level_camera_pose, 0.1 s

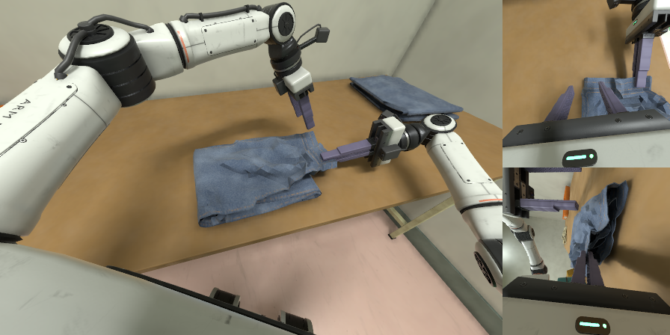R 206 326 329, -95 31 -7, 31 95 2, 5. L 167 286 467, 46 88 11, 24 0 -97, 62. Base. Head 15 48. Camera 1183, 0 74 67, 100 0 0
R552582332405531493531595502005 L542572367546588511524500403062 B500500500 E500500

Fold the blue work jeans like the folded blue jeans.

R552582332405531493531595502000 L542571367546588512525500403062 E499500
